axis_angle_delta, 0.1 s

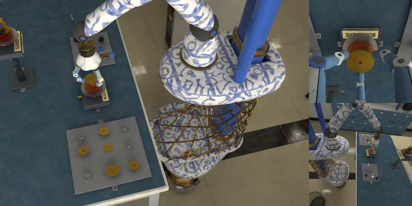R 511 16 918, 0 0 -100, 49 87 1, 55, tips 0 -35 147, 30 18 147, -31 17 146. Base. Camera 525 939 2028, -17 -55 -82, -97 25 3

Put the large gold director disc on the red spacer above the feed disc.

position: -0.1 0.0 -0.5; gripper: 4.0; thumb: 0.0 0.3 -0.1; index: -0.5 -0.3 -0.1; middle: 0.4 -0.3 -0.1
base: 0.0 0.0 0.0
